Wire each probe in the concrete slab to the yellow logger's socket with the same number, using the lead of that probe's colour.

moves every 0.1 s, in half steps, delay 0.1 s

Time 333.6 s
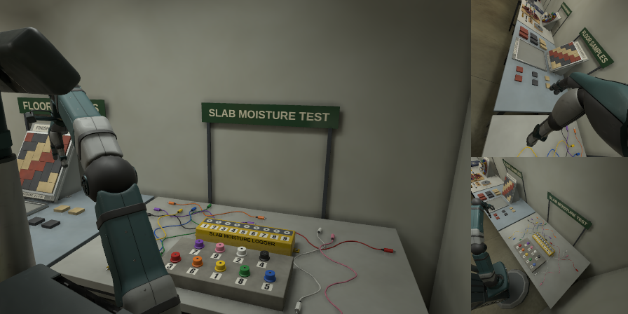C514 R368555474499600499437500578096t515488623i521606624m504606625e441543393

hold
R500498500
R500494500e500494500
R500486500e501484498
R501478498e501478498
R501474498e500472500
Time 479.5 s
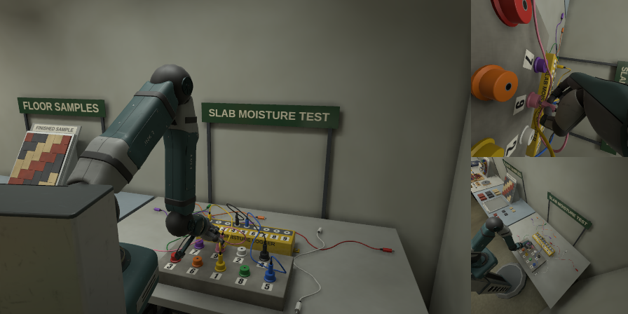C514 R491623477572564526468498595002t516534607i518557609m506545563e464498435

R497500498497506510500
R496502499497506510500i502492495m500500499
R497500500498504509500t501505498
R498500499
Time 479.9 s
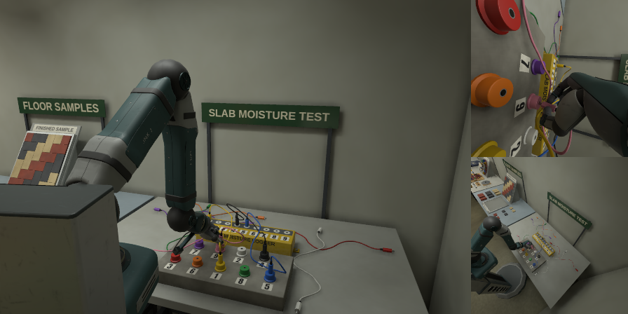C514 R490623476568570522472497596003t517533607i518557609m506545564e463496433

hold
Rt500505498i501493496
hold
Rt501512494i502486491m500500502
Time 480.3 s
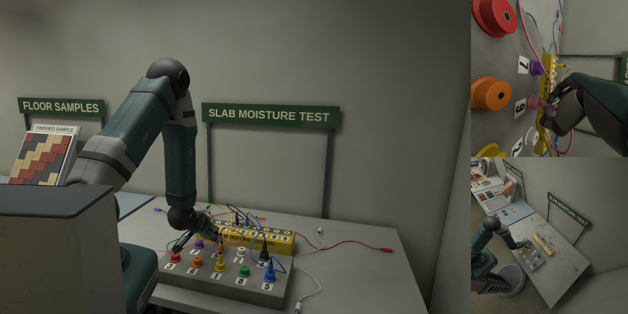C514 R490623476566572521473497596003t517533607i519557609m506545563e463495432

Rt502521487i504479484
Rt504526482i506475479m500500501
Rt504526482m500500499
R500498500i506474478
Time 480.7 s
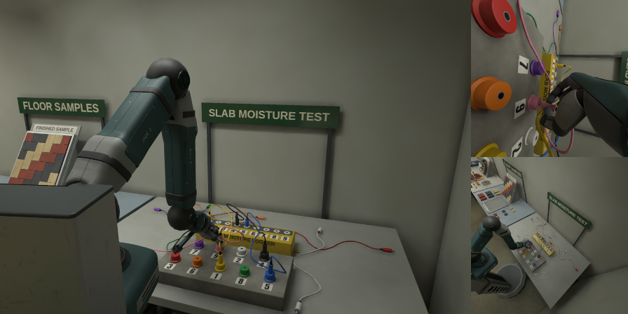C514 R490623476566572521473497596002t516533607i519557609m506545565e463495432

R500494500m500500498
R502488501t504525483i506476480
R502484501t503521486i505479483m500501498
R503488500t502517490i504482487m500501498
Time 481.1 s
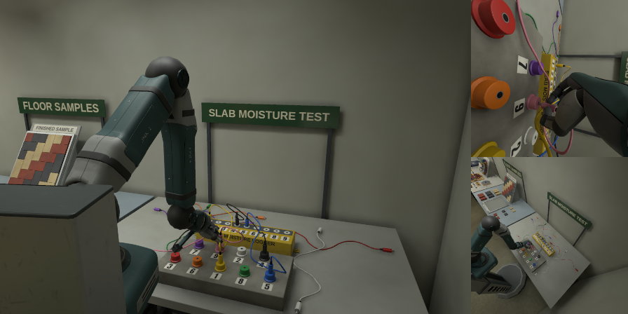C514 R490622476566572521473497596002t516534607i518557609m506545563e462494431

R503494500t502513493i503485490
hold
Rm500500501
hold
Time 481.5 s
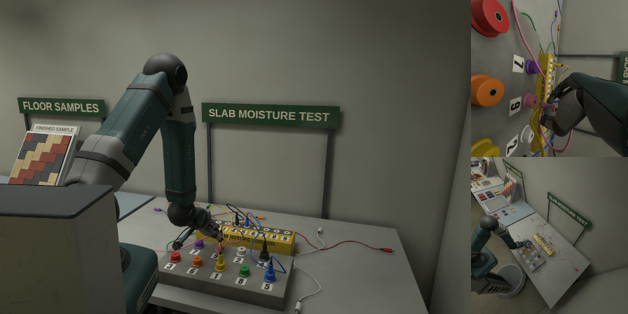C514 R491620476567572520473497596003t517533607i519557609m506546561e462493430

R499502502502498494500
R497504500505492487500
R497504500508490481500
R496504502507490478500
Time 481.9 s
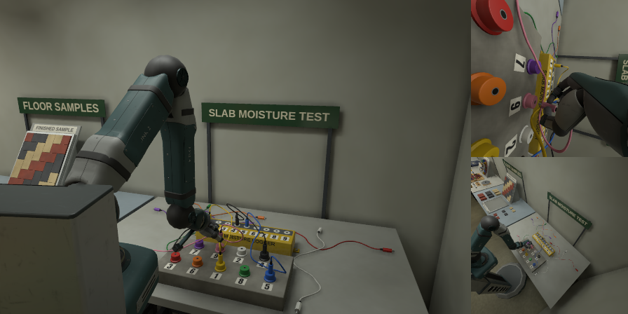C514 R490621476569568523471497596003t517533607i519557609m506546562e462495432

R497504500506492482500
hold
hold
hold
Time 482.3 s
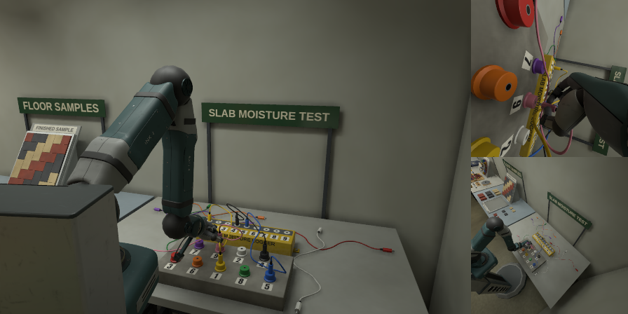C514 R490621477575559530465496594003t517533607i519557609m506546562e464499436

hold
hold
R498502499501500498500
R498506499
R499510502
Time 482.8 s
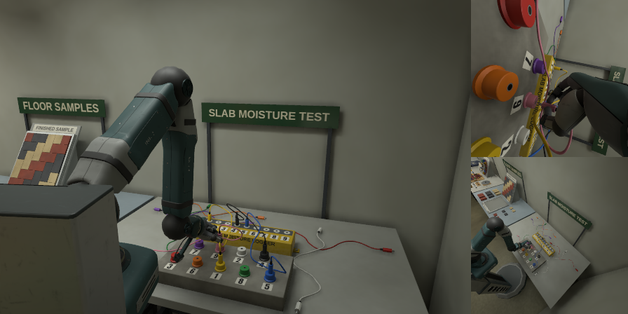C514 R490622476575558531465496594003t517533607i519557609m506546562e464500437

R499510502
R500508500
R500508500
R500508500
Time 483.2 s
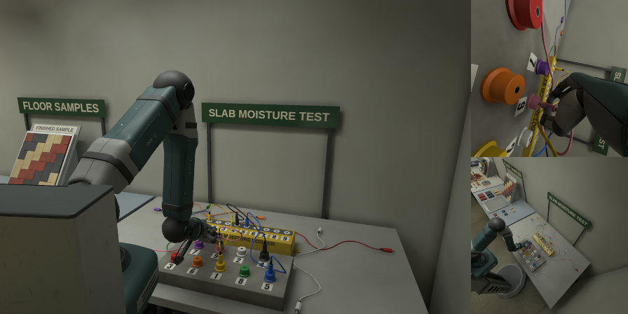C514 R490623477575558531465496593003t517533607i519557609m506546562e465502438

Rt502516491i503483488
Rt503518489i504481486
Rt503521487i504479484
Rt504523485i505477481
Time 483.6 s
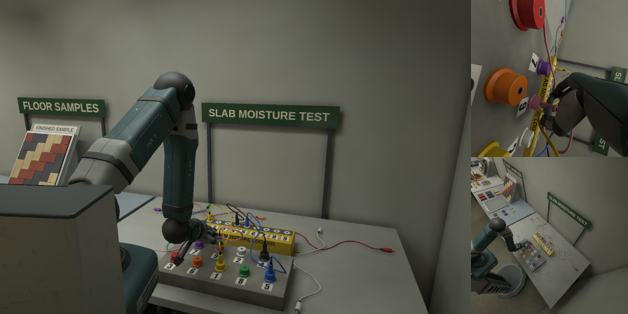C514 R490624477575558531465496593003t516533607i519557609m506546562e465503438

Rt504525483i506475479
Rt504526482i506474478
hold
R500502500499502504500
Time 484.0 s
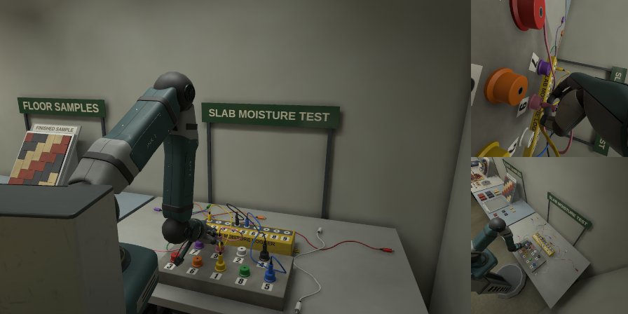C514 R490624477575558531465496593003t516534607i519557609m506546562e465503438

R502502501497504510500
R502502501495508516500
R502504501494508518500
R500506500495506513500
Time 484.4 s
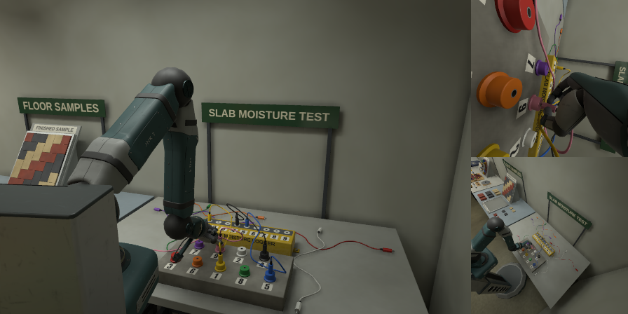C514 R490624477571565527469495595003t516533608i519556609m506546562e464500437

R500510497t506528480
R500512497
R500516497
hold
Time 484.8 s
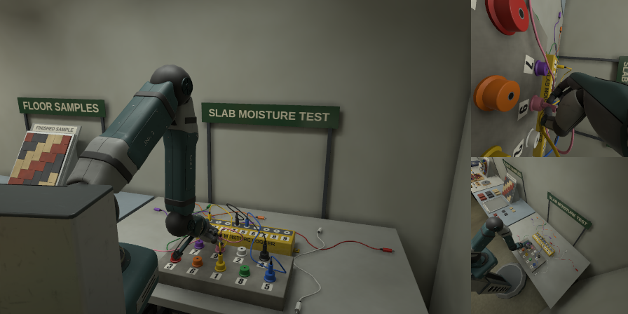C514 R490625477569568524471495596003t515534607i519557610m506546562e464499435

R501510496
hold
hold
R501504498
R500500500500500500500t506527481i506474479m500499501
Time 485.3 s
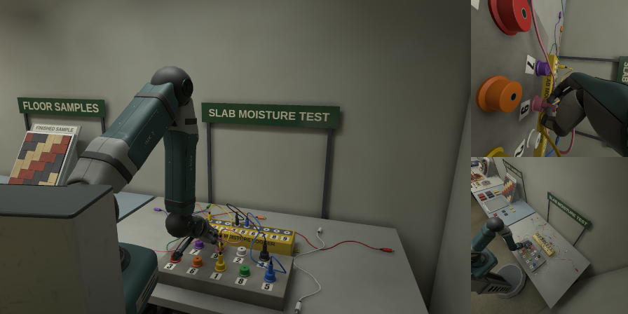C514 R490625477569568524471496596002t515534607i518557610m506546562e464500436

Rt505520488i504481485m500499503
Rt503505495i501498494m500498507
Rt502493500i499510498m500499507
Rt501490501i498512498m500498508
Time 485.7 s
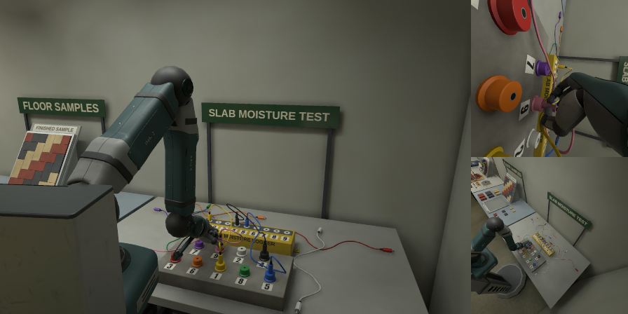C514 R490625476569568524471496596002t516534606i519558608m506544567e464499436

Rt501489502i498513500m500500506
Rt500495500i499506500
Rt500499499i500501500
R494496501500498500500
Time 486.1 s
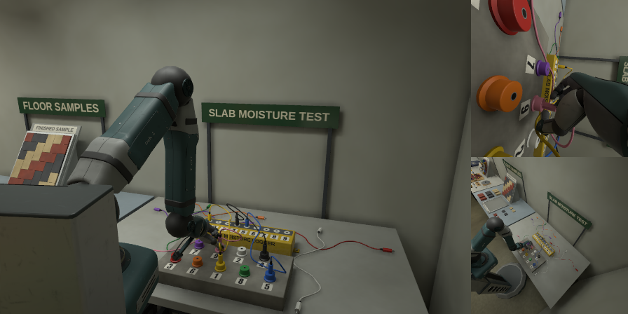C514 R490625476569568524471495596018t517524607i517570607m506543574e464500436

R474480500500494500500t500501499m500500501
R456462501499490502500
R461440508494494508500
R479426514489502517500
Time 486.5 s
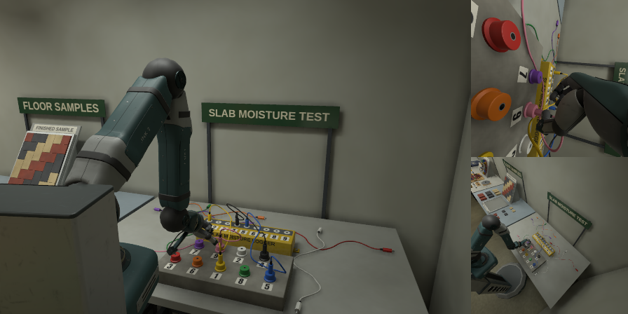C514 R484620477567569527466496594016t517525606i517569607m506543574e460495434

R496420522479512530500
R502422530472520539500t500499500
R497426530471526543500i500501500
R485436526473532545500
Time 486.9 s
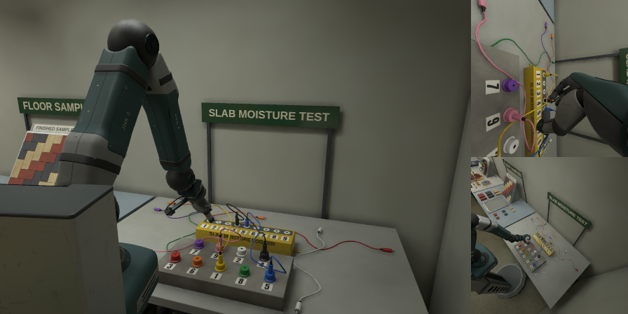C514 R482603481552585509476504597016t517525606i517569607m506543575e451478414

R466452517477534543500
R447470509484536540500
R424494504493536538500
R409516500503534532500
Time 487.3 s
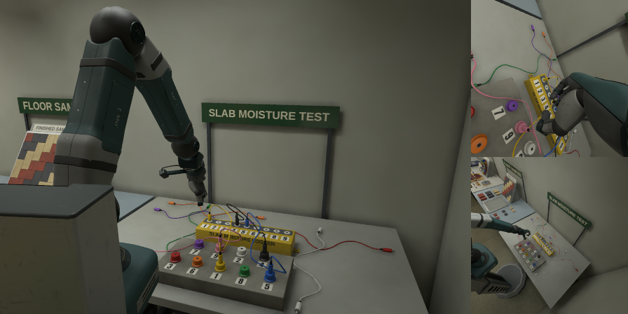C514 R473595484522597486499514599017t517525606i517570607m506543575e446474406

R403538498509530527500
R400554498513524525500
R403568500516520522500
R406574503518516522500
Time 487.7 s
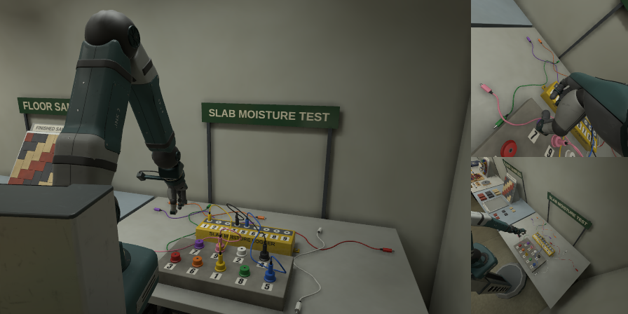C514 R452604483500600491516509598017t517525606i517570607m506543575e442475409

R412578505517514521500
R418580507517512521500
R431578507514510518500
R444572507510508516500
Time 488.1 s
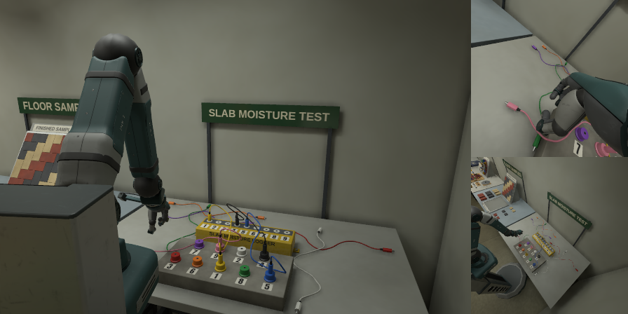C514 R432623485483598504526501597017t517525606i517570607m506543575e437487429

R459560506507506513500
R472548503504506511500
R486528502
hold
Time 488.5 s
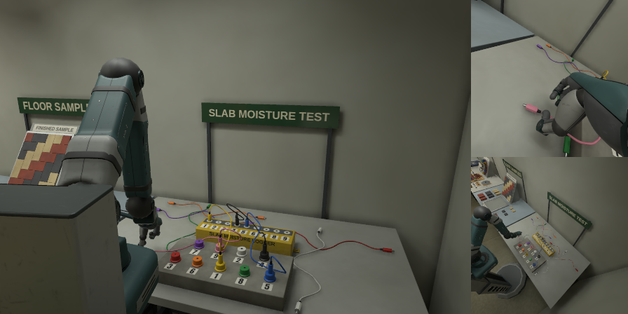C514 R426633486476597508530500595017t517525606i517570607m506543575e434495438

hold
hold
R485514503500496500500
R471530508500494500500
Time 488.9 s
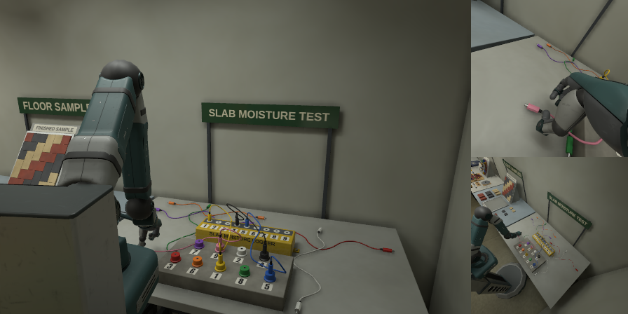C514 R425633486475597508530500595017t517525606i517570607m506543575e433496439

R474536507500494500500
R482534506500496500500
R492528501
R497522500t500505500i500495500
